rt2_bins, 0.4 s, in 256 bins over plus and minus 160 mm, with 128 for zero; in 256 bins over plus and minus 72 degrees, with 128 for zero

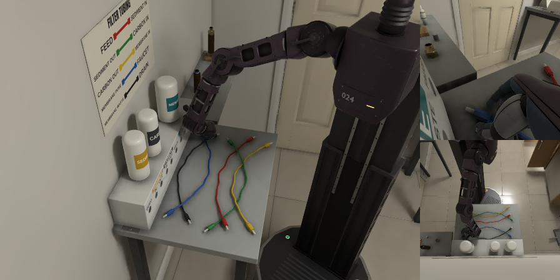R 118 -569 839, -13 -54 -83, -90 42 -13, 17, tips 12 19 105, 12 60 105, 5 37 62, -8 34 55, -18 33 50. Base. Camera 984 239 1851, -56 -49 -67, -66 75 0

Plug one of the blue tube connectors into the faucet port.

0 127 128 121 128 128 128 204 128 128 128 128 128 128 128 128 128 128 128 128 128 128 128 128 128 128
